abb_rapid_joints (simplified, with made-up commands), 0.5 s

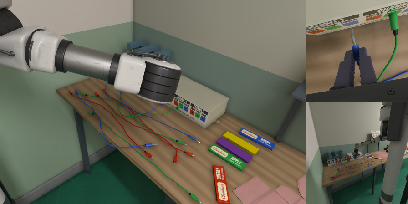R joints 55 81 -111 102 58 -59 59, 791 -33 61, 36 0 -93, -1 -100 0, 10. Torso joints 682. Base. Camera 152 -550 631, 61 55 -58, 70 -71 6
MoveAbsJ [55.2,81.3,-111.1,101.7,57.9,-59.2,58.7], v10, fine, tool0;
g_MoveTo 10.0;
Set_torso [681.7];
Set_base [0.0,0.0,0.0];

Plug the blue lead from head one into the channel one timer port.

MoveAbsJ [54.5,80.7,-111.3,100.1,57.8,-58.7,57.8], v20, fine, tool0;
g_MoveTo 0.0;
